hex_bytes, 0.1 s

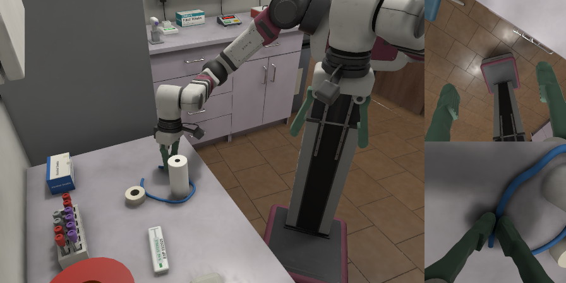R -128 586 708, -6 99 -16, -35 -17 -92, 3. L 205 307 459, 0 100 0, -95 0 32, 100. Camera 1484, 0 58 82, 100 1 0

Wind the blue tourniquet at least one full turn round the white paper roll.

7EF80F80680F8067DBFFF800801800800800800000
